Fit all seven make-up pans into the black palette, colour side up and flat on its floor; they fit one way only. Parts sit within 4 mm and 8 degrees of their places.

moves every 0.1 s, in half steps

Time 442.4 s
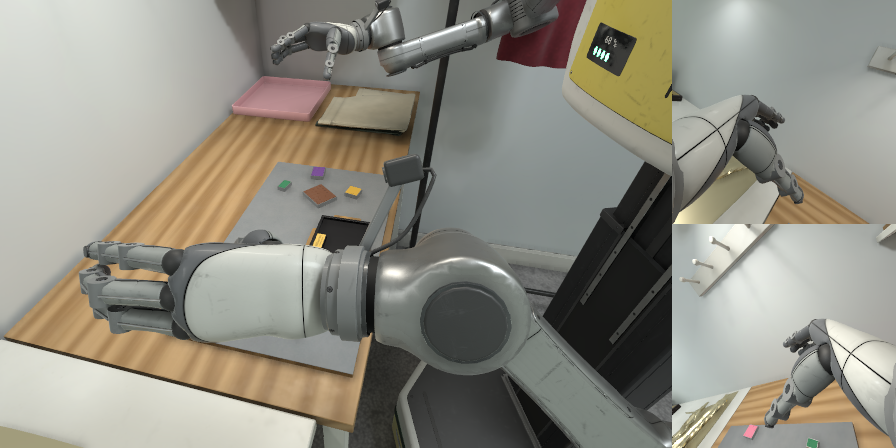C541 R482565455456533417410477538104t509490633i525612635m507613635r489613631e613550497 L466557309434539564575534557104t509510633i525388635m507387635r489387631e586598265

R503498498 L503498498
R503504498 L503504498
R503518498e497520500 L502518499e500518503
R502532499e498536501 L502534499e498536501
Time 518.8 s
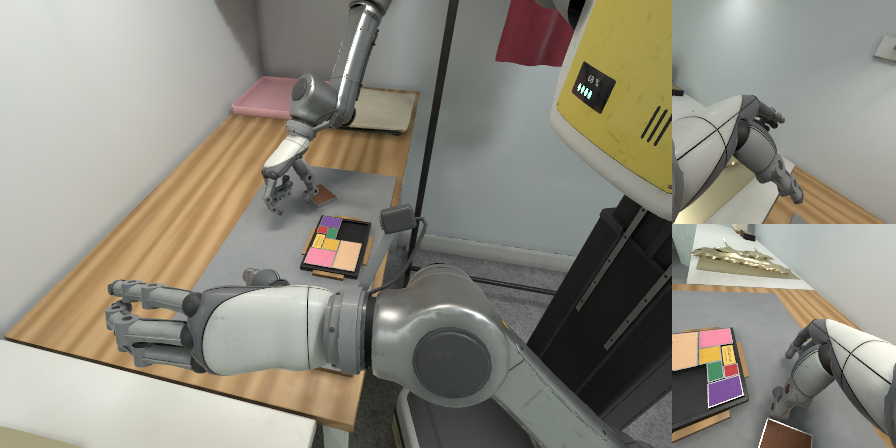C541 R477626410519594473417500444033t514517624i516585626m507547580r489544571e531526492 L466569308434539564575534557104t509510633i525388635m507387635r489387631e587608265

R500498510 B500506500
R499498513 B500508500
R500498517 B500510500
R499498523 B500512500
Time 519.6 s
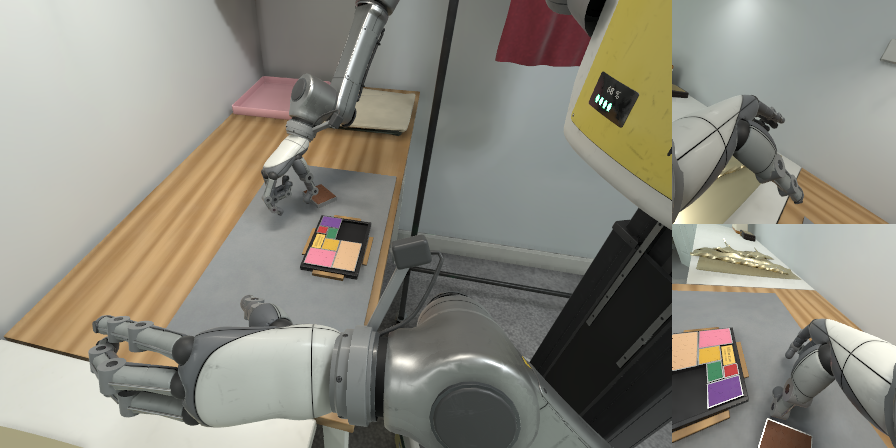C541 R477626410519594473417500444033t514517624i516585626m507547580r489544571e536523485 L467569299434539564575534557104t509510633i525388635m507387635r489387631e588608255

R498498531 B500515499
R499498530 B500516500
R498496528 B500516500
R497498527 B500514500
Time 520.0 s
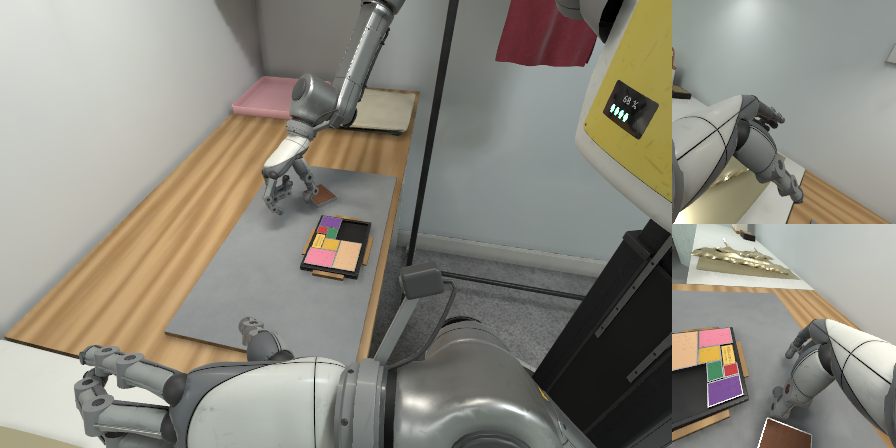C541 R477626410518594473417500444033t514517624i516585626m507547580r489544571e539522480 L468569292434539564575534557104t509510633i525388635m507387635r489387631e589608249

R499498526 B500513500
R500498524 B500513500
R500498520 B500511500
R499498516 B500509500
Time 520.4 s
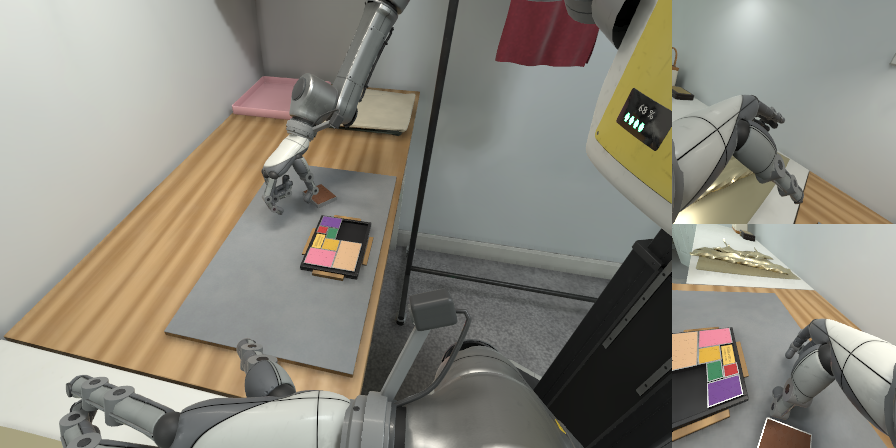C541 R477626410518595473417500444033t514517624i516585626m507547580r489544571e541521475 L469569287434539564575534557104t509510633i525388635m507387635r489387631e589608243

R501498514 B500508500
R503498510 B500506500
R502498503
R501498502
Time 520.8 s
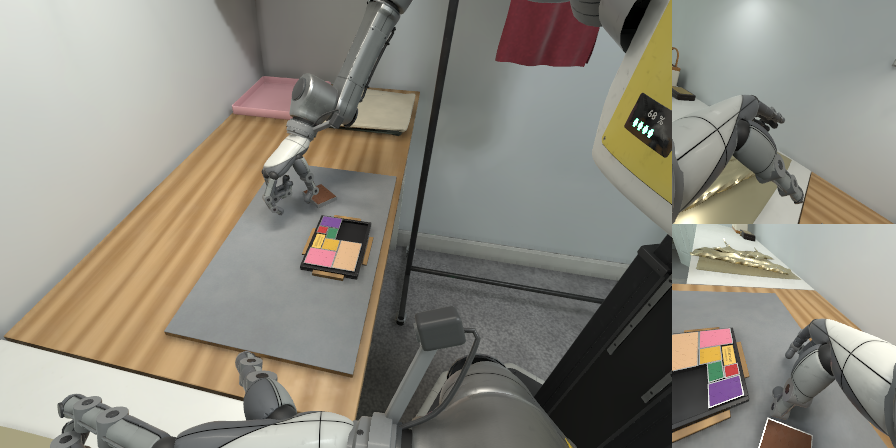C541 R477626410518595473417500444033t514517624i516585626m507547580r489544571e542520473 L469569284434539564575534557104t509510633i525388635m507387635r489387631e590608241

hold
hold
hold
hold
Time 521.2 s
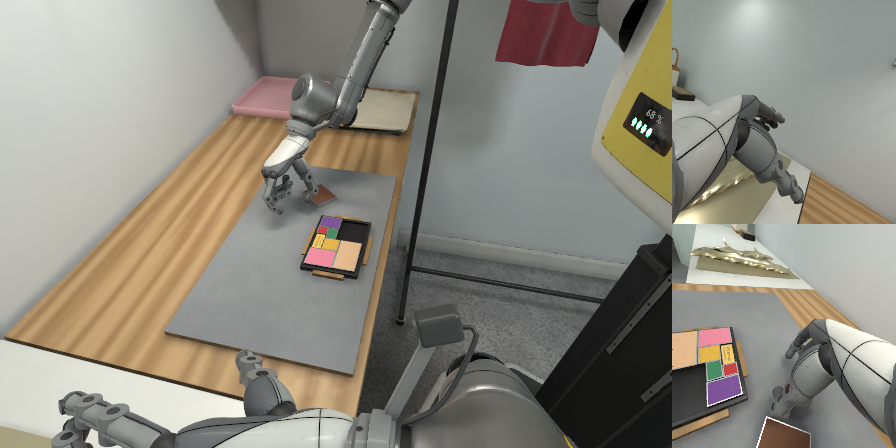C541 R477626410518594473417500444033t514517624i516585626m507547580r489544571e542520473 L469569284434539564575534557104t509510633i525388635m507387635r489387631e590608241

R505488504
R509480516
R519484536
R527492555
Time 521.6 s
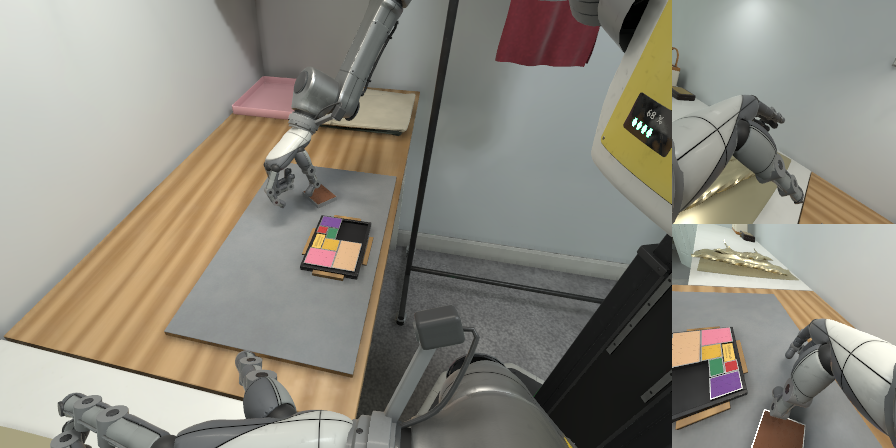C541 R479623414518595473417500444033t514517624i516585626m507547580r489544571e545517475 L469569284434539564575534557104t509510633i525388635m507387635r489387631e590608241

R531496571
R532500575
R530504562
R523506545497500500500
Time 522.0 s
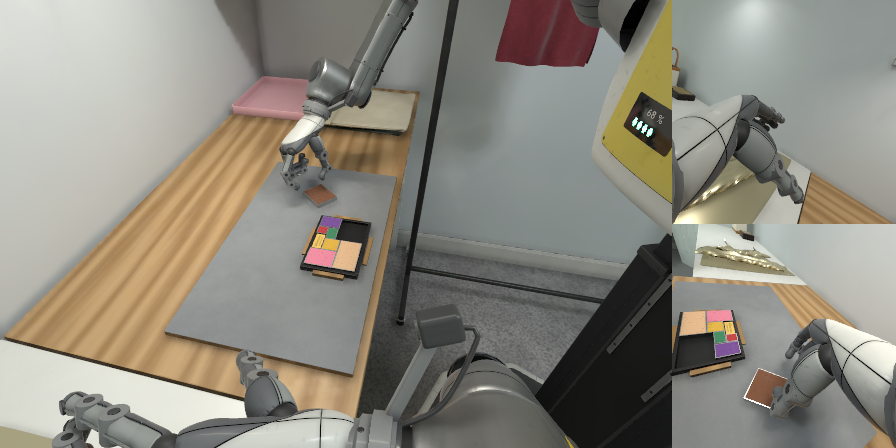C541 R485624430518595473417500444033t514517624i516585626m507547580r489544571e553515478 L469569284434539564575534557104t509510633i525388635m507387635r489387631e590608241

R513508525
R505508511
R504504502
hold
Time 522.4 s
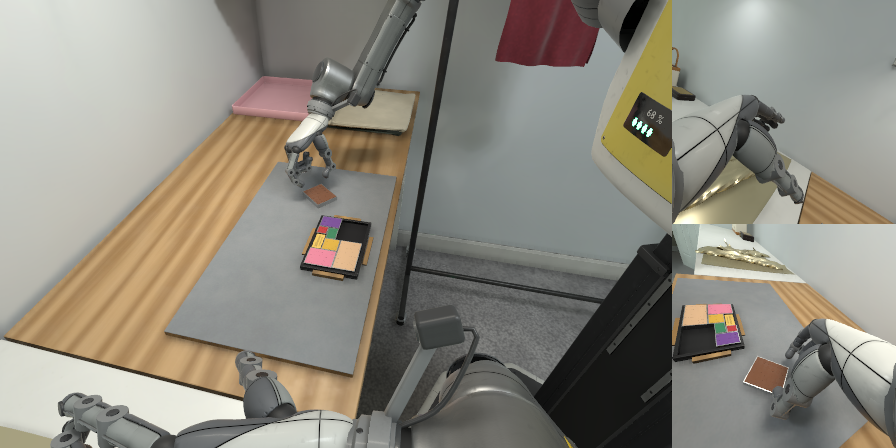C541 R487626433519594472417499444033t514517624i516585626m507547580r489544571e554516479 L469569284434539564575534557104t509510633i525388635m507387635r489387631e590608241

hold
hold
hold
R506504491
R513510483
